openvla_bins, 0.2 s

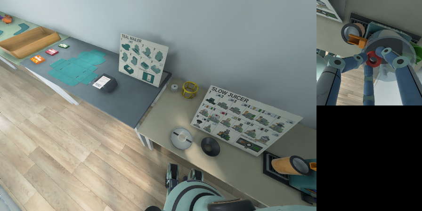R 752 216 338, -9 46 88, 74 62 -25, 22, tips 0 -12 146, 22 9 153, -19 9 150. Base. Camera 1462, 0 -53 -85

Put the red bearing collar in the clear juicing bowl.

145 143 127 127 133 138 13 128 128 128 128 128 128 128 128 128 128 128 128
